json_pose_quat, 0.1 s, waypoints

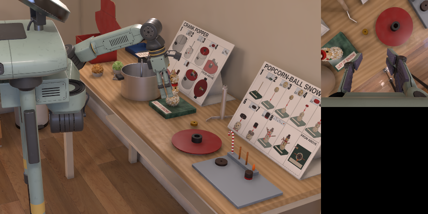R 639 152 166, 27 -13 -95, -45 -89 0, 64. Base. Camera 25 -1491 914, 30 85 -42, 95 -32 4
{"arm": {"position": [0.639, 0.152, 0.166], "rotation": [0.035, 0.961, -0.231, 0.146], "gripper": 0.064}, "base": [0.000, 0.000, 0.000]}

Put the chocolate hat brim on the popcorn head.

{"arm": {"position": [0.644, 0.071, 0.149], "rotation": [0.030, 0.967, -0.214, 0.131]}}
